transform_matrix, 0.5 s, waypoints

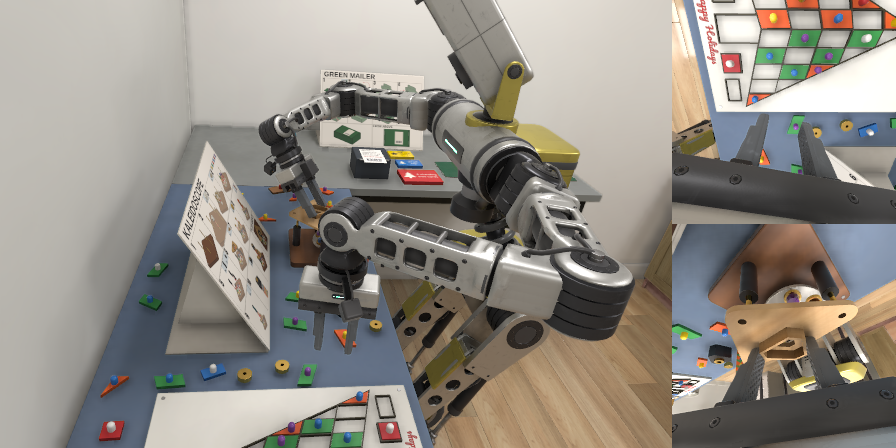R 363 -141 122, -50 29 -82, -50 -87 0, 48. L 380 354 152, 0 0 -100, 97 -22 0, 35. Base. Camera 489 899 675, -15 -86 -49, -99 12 9
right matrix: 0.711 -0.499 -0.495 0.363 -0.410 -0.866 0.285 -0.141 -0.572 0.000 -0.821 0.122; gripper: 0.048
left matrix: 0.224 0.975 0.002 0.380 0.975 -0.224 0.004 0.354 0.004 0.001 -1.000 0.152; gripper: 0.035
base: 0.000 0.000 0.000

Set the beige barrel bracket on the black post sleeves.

right matrix: 0.710 -0.499 -0.496 0.355 -0.409 -0.867 0.286 -0.139 -0.573 0.000 -0.820 0.095; gripper: 0.043
left matrix: 0.224 0.975 0.002 0.380 0.975 -0.224 0.004 0.354 0.005 0.001 -1.000 0.152
